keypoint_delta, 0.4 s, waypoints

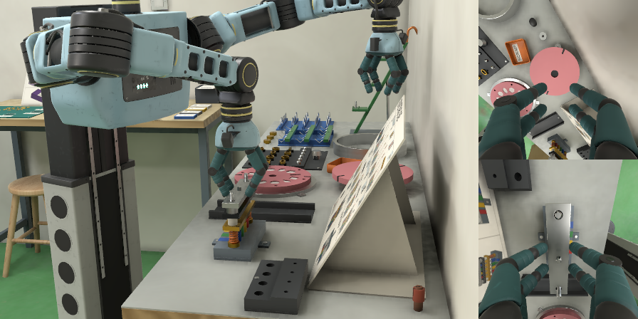R -12 362 1163, 0 100 0, -98 0 22, 30, tips 19 -23 130, 19 24 131, -19 24 131, -19 -23 131. L 343 229 1509, 0 100 0, 68 0 -73, 32, tips 18 24 131, 19 -24 131, -19 -26 131, -19 25 131. Base. Camera 1302, -1 25 97, 100 4 0

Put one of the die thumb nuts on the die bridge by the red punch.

R482460442514500497487500503t500493500i500507500m500507500r500493500 L527601568500499518500499481t500493499i500508499m500507499r500491498 B500500500
